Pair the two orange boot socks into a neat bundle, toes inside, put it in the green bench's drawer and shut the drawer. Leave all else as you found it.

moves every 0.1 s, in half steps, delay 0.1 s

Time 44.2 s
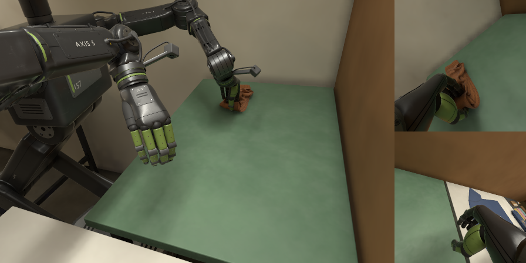C533 R475583355502600497547496412036t515521624i521572625m504572625r487573621l472575609e426521313 L523616463501600504469504405030t515476624i521430625m504430625r488430622l472427610e485541500

L500502506t500496500i500504500m500505500r500505500l500505500
L499502506t500496500i500504500m500504500r500505500l500506500
L499504506t500496500m500504500r500505500l500506500
L500504508t500496500i500503500m500504500r500505500l501506500
L500502508t500495500i500503501m500504501r500505500l501506500
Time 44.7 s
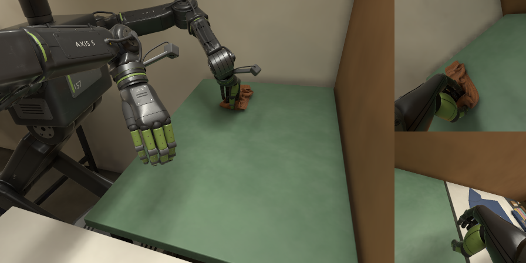C533 R475583355502600497547496412036t515521624i521572625m504572625r487573621l472575609e426521313 L523616464501600504469504405019t515471624i521436625m504437625r488438622l472436610e484541502

L500502508t500495500i500503501m500504501r500505500l500506500
L500504508t500495500i500504501m500504501r500506500l500506500
L500504508t499494500i500505500m500505500r500506500l500506500
L500504508t499493500i500506500m500505500r500506500l500506499
L500502508t499492499i500506500m500505500r500506499l500506499
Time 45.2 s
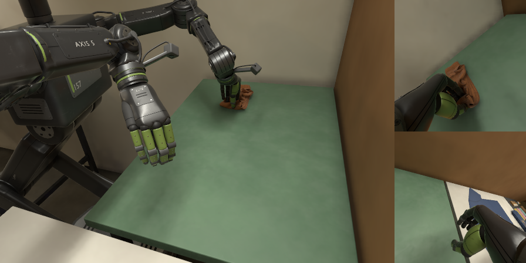C533 R475583354502600497547496412036t515521624i521572625m504572625r487573621l472575609e426521313 L524616466501600503469504405009t515467625i521443626m504443625r487446622l472445610e484541503

Lt500496499i500506500m500505500r500506499l500505500
Li500507499m500506500r500505500
L497504503i500507498m500506499
Lm501507499r500502500
Lt501479493i499510496m501505497
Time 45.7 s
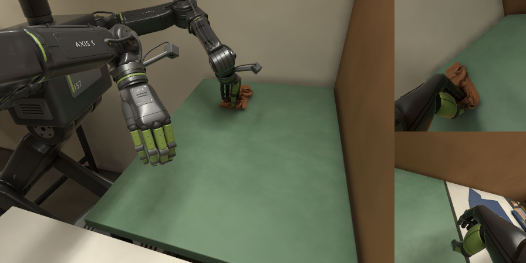C533 R475583355502600497547496412036t515521624i521572625m504572625r487573621l472575609e426521313 L524615467501600503469504405004t515469626i521450626m503449626r487452622l472451610e484540504

Lt503464485i498516493m501508495
Lt505454476i498523489m501510493
hold
Lt505456476m501511494
Li497523488
hold
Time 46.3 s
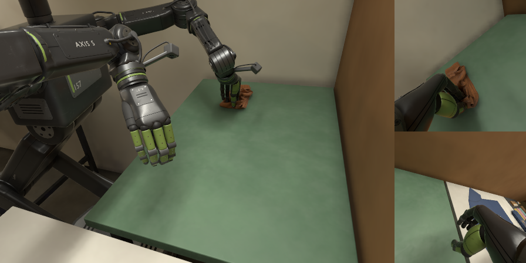C533 R475583354502600497547496412036t515521624i521572625m504572625r487573621l472575609e426521313 L524615467502600503469503405000t515465625i521450625m504450625r487453622l472451610e484540504

hold
L497488505
L499464512
L503444521
L507434529
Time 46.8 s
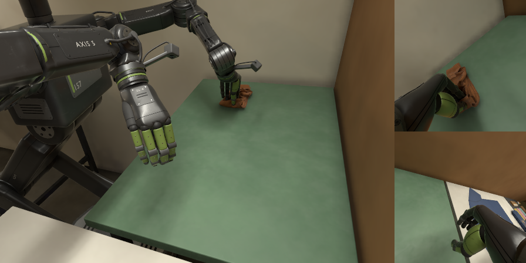C533 R475583355502600497547496412036t515521624i521572625m504572625r487573621l472575609e426521313 L524612468501600503469504405000t515465625i521449626m502450625r487453622l472451610e483539505

L508440533
L507452531
L505470522
hold
L500496502
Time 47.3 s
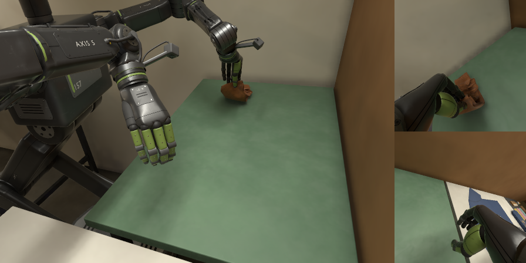C533 R475583355502600497547496412036t515521624i521572625m504572625r487573621l472575609e426521313 L527599475501600503469503405000t515464625i521449626m502450625r487453622l472451610e480533512

hold
L498498501
L502492515e497492505
L510480535e489486520
L515476553e483488533
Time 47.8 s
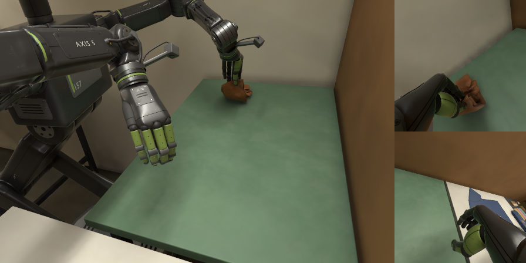C533 R475583355502600497547496412036t515521624i521572625m504572625r487573621l472575609e426521313 L527598477501600503469504405000t515464625i521449626m502450625r487453622l472451610e480532513

L517482564e482496537
L520492569e482502539
L520508569500500500500e482508537
L519526565
L517540556
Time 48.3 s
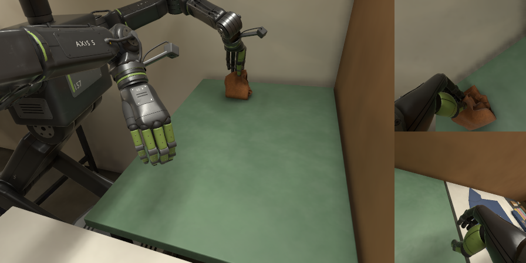C533 R475583355502600497547496412036t515521624i521572625m504572625r487573621l472575609e426521313 L533597494501600503469503405000t515464625i521449626m502450625r487453622l472451610e475531523

L513544540
L506544526
L502540515
L502536509
L501524504
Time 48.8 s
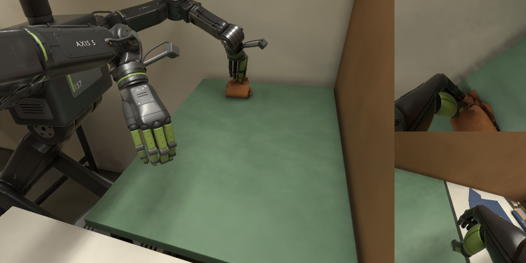C533 R475583355502600497547496412036t515521624i521572625m504572625r487573621l472575609e426521313 L535609503501600503469503405000t515464625i521449626m502450625r487453622l472451610e474537527

hold
hold
hold
L498498500
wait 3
Lt505458478i497524488m502510495
L498496501t503469486i498515493m502504497r500495500l499496500
L499494504t501490496i500499499m501494500r500490500l499491500
L500494506t499504499i499490500m501488500r500486500l499483501
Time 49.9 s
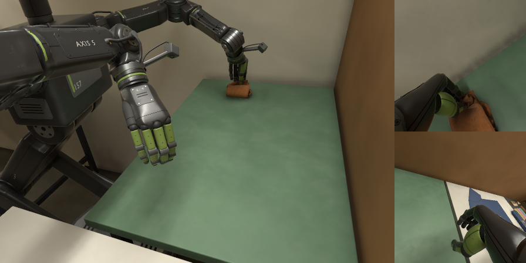C533 R475583355502600497547496412036t515521624i521572625m504572625r487573621l472575609e426521313 L536611503501600503469503405000t516464625i522449626m502450625r487453622l472450610e474539527

L500494506t498506499i498487500m501488500r501491500l500487500
L500492506t499505500i498492499m502493500r500495500l501495499
L499482504t500511500i499489499m501491500r500490500l501493499
L499474504t500506500i499495499m500495500r500492500l501495500e498484500
L499464506t500508500i500494500m500493500r500491500l501492500
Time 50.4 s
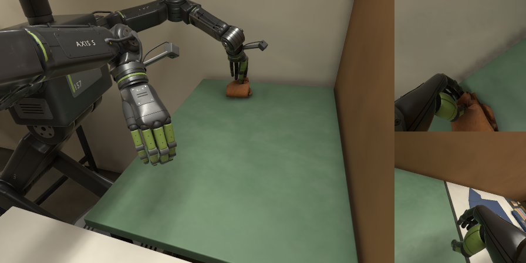C533 R475583355502600497547496412036t515521624i521572625m504572625r487573621l472575609e426521313 L536609505501600503469503405018t515469624i521436625m504436625r487438622l472436609e473538528

L499460506t500505500i500496500m500495500r500494500l500494500
L499462504t500516500i500484500m500484500r500487500l500483500
L498468500t500526500i500474500m500474500r500478501l500478498
L496474493t500533499i500467499m500473501r500473501l499474494
L493480486m500476500r500478500l501484494
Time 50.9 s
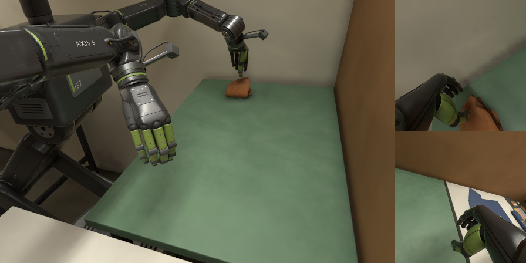C533 R475583355502600497547496412036t515521624i521572625m504572625r487573621l472575609e426521313 L536600506501600503469503405055t515488624i521418625m504418625r488420622l472415610e472534529

L492488482r500486499l500489495
L493494480r500491499l500495497
L493496480
L493498480
L491498479
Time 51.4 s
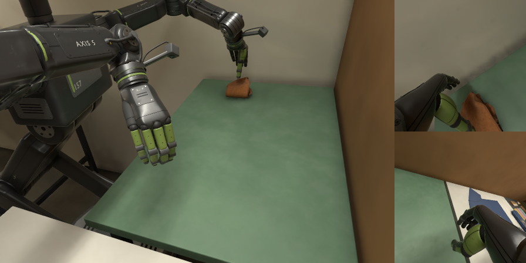C533 R475583355502600497547496412036t515521624i521572625m504572625r487573621l472575609e426521313 L535598501501600503469503405096t515512623i521394624m504394625r487394622l472398603e473533527

L490500481
L492500483
L494500484e505494489
hold
hold
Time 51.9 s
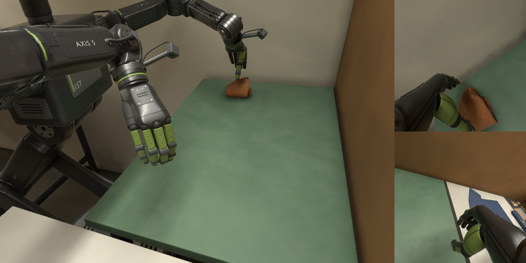C533 R475583355502600497547496412036t515521624i521572625m504572625r487573621l472575609e426521313 L533598496501600503469503405096t515512623i521394624m504394625r487393622l473399604e474532525

L498496500
hold
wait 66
L496520501498500501500
L496542501495500503500
L496548501496500501500
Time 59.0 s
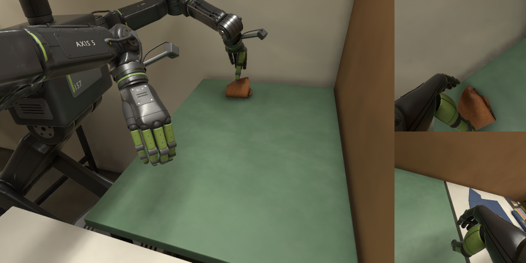C533 R475583355502600497547496412036t515521624i521572625m504572625r487573621l472575609e426521313 L533600495500600503469503405096t515512623i521394624m504394625r487393622l473399604e474533524

L498544500
L498542500
L498540500
L498538501e506514493
L498532501e506510491
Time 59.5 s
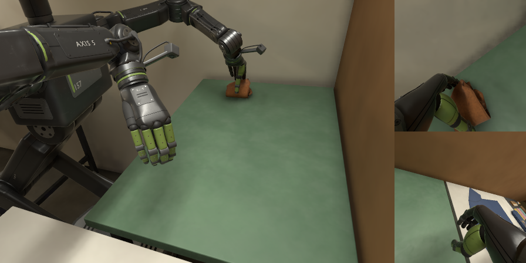C533 R475583355502600497547496412036t515521624i521572625m504572625r487573621l472575609e426521313 L533612496500600501469501405096t515512623i521394624m504394625r487393622l473399604e476539524

L498518500
hold
hold
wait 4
Lt500488501i500510501m500507500r500507500l500507503
Lt500483501i500516501m500512500r500512500l500511505
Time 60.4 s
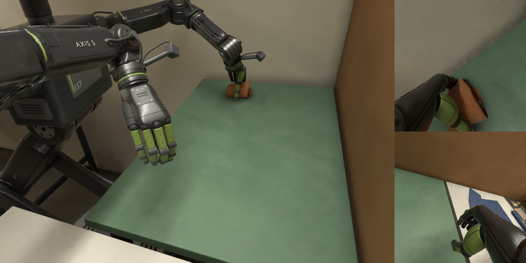C533 R475583355502600497547496412036t515521624i521572625m504572625r487573621l472575609e426521313 L533617496500600501469501405096t515512623i521394624m504394625r487393622l473399604e476540523

L498500500m500512500l500512504
Lt500487500i500512500m500512500r500511500l500513502
L498502500t500486500i500513500m500512500r500511500l500512500
Lt500485500i500513500m500512500r500511500l500511500
L498500501t500487500i500512500m500512500r500511500l499508500
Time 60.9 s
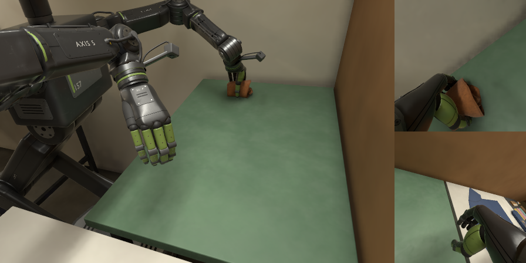C533 R475583355502600497547496412036t515521624i521572625m504572625r487573621l472575609e426521313 L533617495500600501469501405064t515492624i521414625m504410625r487410622l473419609e476541523

Lt500490500i500511500m500512500r500511500
Lt500498500i500505500m500512500r500512500l500503500
Lt500498500i500505500m500505500r500505500
Lt500497500m500505500r500506500
hold
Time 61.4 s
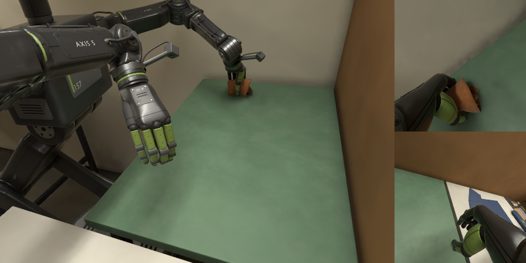C533 R475583355502600497547496412036t515521624i521572625m504572625r487573621l472575609e426521313 L533617496500600501469501405039t515481624i521426625m504427625r487426622l472427609e476541523

Lt500499500i500501500m500501500r500506500l500504500
Lt502483496i500509498m500504499r500506499l500505500
Lt503471491i500516496m500508497
Lt503471491m500508498
Lt501484495i500510498r500503500l500503500
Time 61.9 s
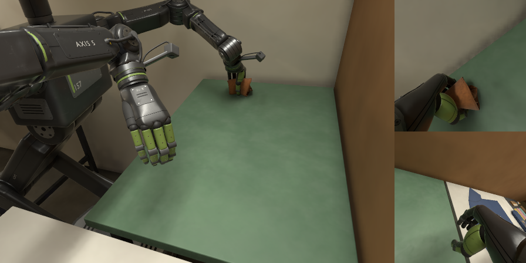C533 R475583355502600497547496412036t515521624i521572625m504572625r487573621l472575609e426521313 L533617496500600501469501405022t516470622i521434624m504431624r487433621l472431609e476541523

Lt500495499i500506499m500503500r500504500l500504500
L498500500t500499501i500504500m500502501r500504500
Lt500501501i500503500r500504500l500503500
Lt500501501i500502500r500504500l500502500
Lt500500501i500502500l500502500
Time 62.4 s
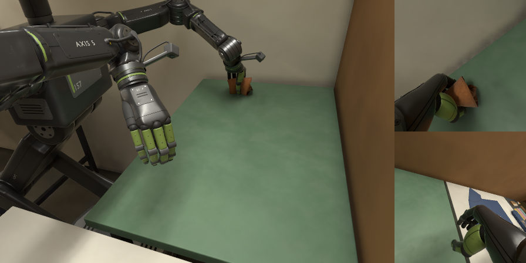C533 R475583355502600497547496412036t515521624i521572625m504572625r487573621l472575609e426521313 L533618496500600501469501405018t516468623i521436624m504435625r487437622l472436609e476541523

L500502500t499500500i500501500l500502500
Lt499500500r500502500
L498502500
Lt500501500i500501500
L498494500
L498468500
L499438498t500499500
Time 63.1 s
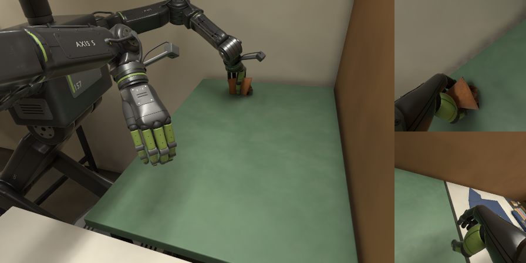C533 R475583355502600497547496412036t515521624i521572625m504572625r487573621l472575609e426521313 L533617496500600501469501405023t515473624i521435625m504435625r487439622l472438609e476541523

L496416493i500501500
L491414485500502500500e492458500
L486424467500512500500
L480438448502522499500
L473454427502530499500
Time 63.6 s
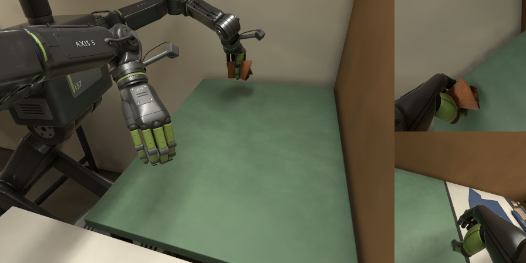C533 R475583355502600497547496412036t515521624i521572625m504572625r487573621l472575609e426521313 L531597490500600501463501407024t515474624i521435625m504435625r487440622l472438609e474532524

L471466418502534499500
L473474427502530499500e509478471
L478482447502522500500
L488488474
L496496493500504500500t500499500
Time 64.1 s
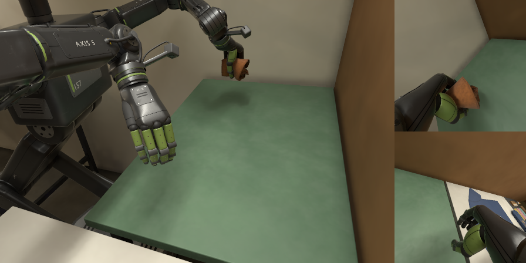C533 R475583355502600497547496412036t515521624i521572625m504572625r487573621l472575609e426521313 L525590473502600503442503419024t515474624i521435625m504435625r487440622l472438609e476526519

hold
hold
L498498501
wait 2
B499500499
B497501498
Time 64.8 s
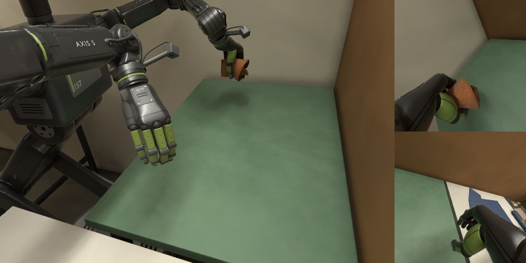C533 R475583355502600497547496412036t515521624i521572625m504572625r487573621l472575609e426521313 L525590473502600503441503419024t516474624i521435625m504436625r487440622l472438609e476526518

B495501496
B494502495
B493502495
B493502494
B492502493
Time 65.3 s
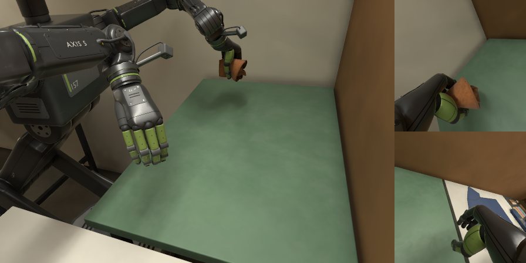C533 R471583355502600497546496411036t515521624i521572625m504572625r487573621l472575609e422521314 L523589472502600502440503420024t516474624i521435625m504436625r487440622l472438609e475526518

B491503493
B490503493
B490503492
B490503491
B490503491
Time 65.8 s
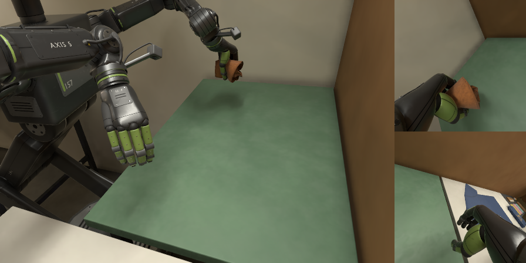C533 R464583355502600497543496410036t515521624i521572625m504572625r487573621l472575609e414521315 L519590471502600502438503422024t516474624i521435625m504436625r487440622l472438609e472526518

B490503492
B491503493
B491503493
B492502494
B493502495
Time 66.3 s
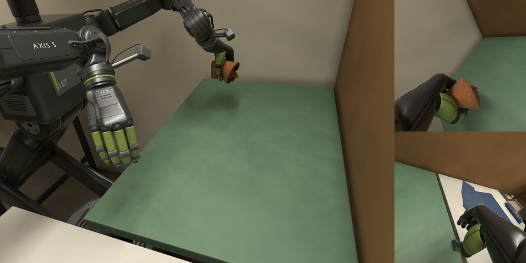C533 R457583355502600497541496409036t515521624i521572625m504572625r487573621l472575609e406521317 L516590469502600502435503424024t516474624i521435625m504436625r487440622l472438609e470526518

B495502495
B496501496
B497501498
hold
B499500499
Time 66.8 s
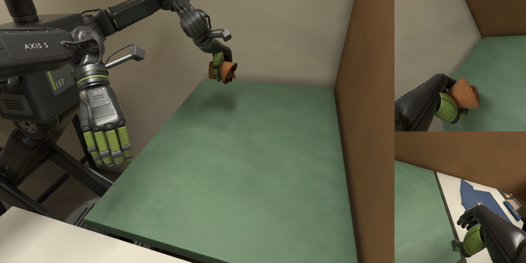C533 R454583355501600497540496408036t515521624i521572625m504572625r487573621l472575609e401521318 L514590469502600502434503425024t516474624i521435625m504436625r487440622l472438609e469526518

B498500498
B497501498
B496501497
B495501496
B494502495
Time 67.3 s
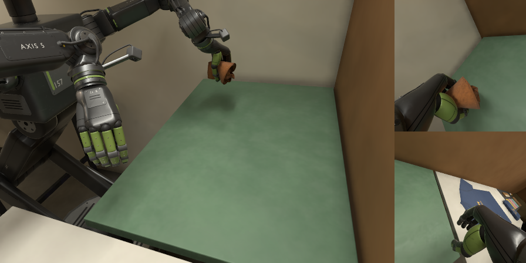C533 R452583355501600497539496408036t515521624i521572625m504572625r487573621l472575609e399521318 L513590468502600502434503425024t516474624i521435625m504436625r487440622l472438609e468526518

B492503494
B491503493
B491502492
B491502492
B490503492
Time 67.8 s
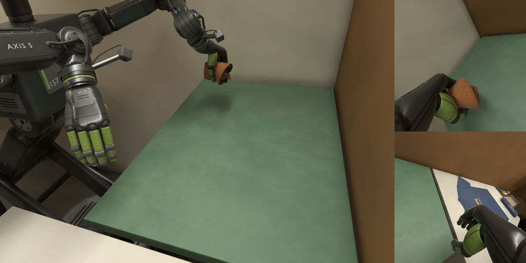C533 R446583356501600496536496407036t515521624i521572625m504572625r487573621l472575609e393521320 L509590467502600502432503427024t516474624i521435625m504436625r487440622l472438609e466526518

B490503492
B490503492
B490503492
B491503493
B492503493
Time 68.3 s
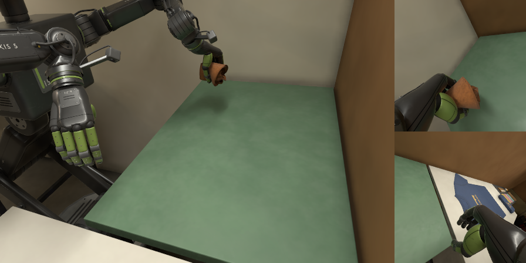C533 R438583357501600497534496406036t515521624i521572625m504572625r487573621l472575609e384521322 L505590466502600502430503429024t516474624i521435625m504436625r487440622l472438609e464526518

B493502494
B494502495
B495501496
B496501497
hold
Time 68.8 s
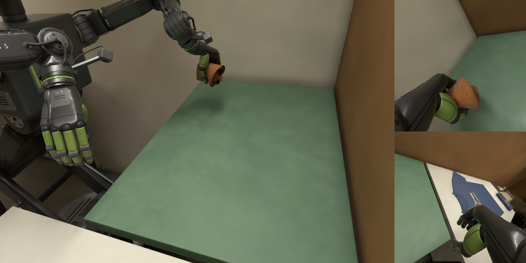C533 R434583357501600496532496405036t515521624i521572625m504572625r487573621l472575609e379521324 L503590465502600502428503430024t516474624i521435625m504436625r487440622l472438609e462526518

hold
B499500499
B498501498
B496501497
B495501496
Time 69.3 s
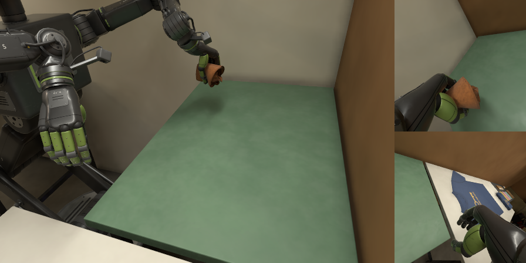C533 R433583357501600497531496405036t515521624i521572625m504572625r487573621l472575609e377521325 L503590465502600502428503431024t516474624i521435625m504436625r487440622l472438609e462526518

B494502495
B493502494
B491503493
B491503493
B490503492
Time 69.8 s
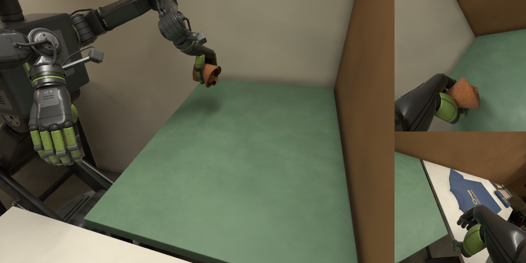C533 R428583358501600497529496404036t515521624i521572625m504572625r487573621l472575609e372521326 L500590464502600502427503432024t516474624i521435625m504436625r487440622l472438609e460526518

B490503492
B490503492
B490503492
B490503492
B491502493
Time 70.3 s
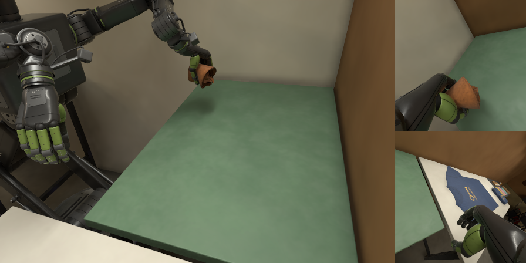C533 R420583360501600496526496404036t515521624i521572625m504572625r487573621l472575609e364521330 L495590464502600502425503434024t516474624i521435625m504436625r487440622l472438609e458526519

B492502493
B493502494
B493502495
B494502496
B496501496
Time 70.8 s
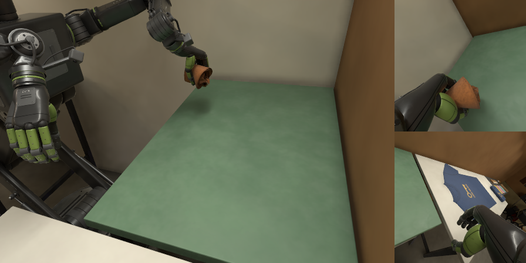C533 R415583361501600496524496403036t515521624i521572625m504572625r487573621l472575609e357521332 L492590463502600502423503436024t516474624i521435625m504436625r487440622l472438609e456526519

B498501498
hold
B499500499
B498500498
B496501497
